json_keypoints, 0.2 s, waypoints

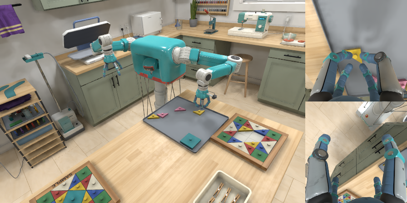R 417 -40 276, 0 0 -100, 0 100 0, 126, tips 0 -73 123, 72 0 123, 0 72 123, -72 0 123. L 172 517 77, 1 0 -100, 82 58 1, 26, tips 0 20 123, 20 0 123, 0 -20 123, -19 0 123. Base. Camera 1013 979 766, -56 -61 -56, -69 72 -10
{"right": {"points": [417.6, -39.5, 396.0, 417.2, -112.6, 276.1, 417.5, 33.5, 276.0], "thumb": [0.0, -72.6, 123.2], "index": [72.4, 0.0, 123.3], "middle": [0.0, 72.4, 123.3], "ring": [-72.4, 0.0, 123.3]}, "left": {"points": [170.4, 516.4, 197.0, 190.4, 530.1, 77.2, 153.0, 503.7, 76.7], "thumb": [0.0, 19.6, 122.8], "index": [19.5, 0.0, 123.4], "middle": [0.0, -19.6, 123.2], "ring": [-19.4, 0.0, 123.3]}, "base": [0.0, 0.0, 0.000]}

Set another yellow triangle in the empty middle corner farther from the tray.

{"right": {"points": [417.8, -39.4, 396.0, 417.4, -112.4, 276.0, 417.7, 33.7, 276.0]}, "left": {"points": [167.1, 500.4, 191.6, 187.0, 513.1, 71.8, 149.4, 487.1, 71.5], "thumb": [0.0, 19.7, 122.8], "index": [19.4, 0.0, 123.5], "middle": [0.0, -19.2, 122.7], "ring": [-19.3, 0.0, 123.4]}, "base": [0.1, 0.0, 0.000]}
